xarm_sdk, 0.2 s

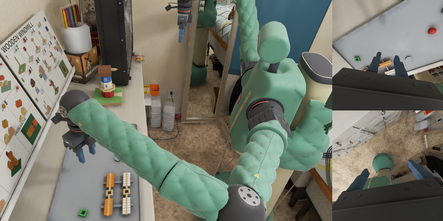R 493 -225 1239, 0 0 -100, 0 -100 0, 110. L 722 531 1085, 0 0 -100, -39 -92 0, 36. Base. Camera 403 1045 1714, 9 -79 -61, -99 -15 5
right.set_servo_cartesian([493.0, -225.4, 1238.6, 179.9, 0.1, 0.0])
right.set_gripper_position(850)
left.set_servo_cartesian([721.6, 530.7, 1085.2, -180.0, -0.1, -22.7])
left.set_gripper_position(279)
base.move(0.0, 0.0, 0.0)

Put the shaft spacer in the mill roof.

right.set_servo_cartesian([492.9, -225.5, 1238.5, 180.0, 0.1, 0.0])
left.set_servo_cartesian([710.3, 581.0, 1072.2, -180.0, -0.1, -17.2])
